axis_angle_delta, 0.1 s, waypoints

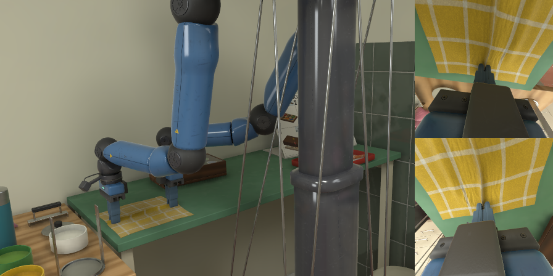R 429 108 14, 0 0 -100, 100 -6 0, 5. L 444 312 13, 0 1 -100, -100 7 0, 3. Base. Camera -730 796 537, 79 -58 -22, -60 -80 -6

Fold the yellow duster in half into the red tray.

right position: 0.0 0.0 -0.4; rotation: -0.93 -0.29 -0.21 0.2; gripper: 0.1
left position: 0.1 0.0 -0.3; rotation: -0.68 -0.74 0.03 0.4; gripper: 0.0
base: 0.0 0.0 0.0
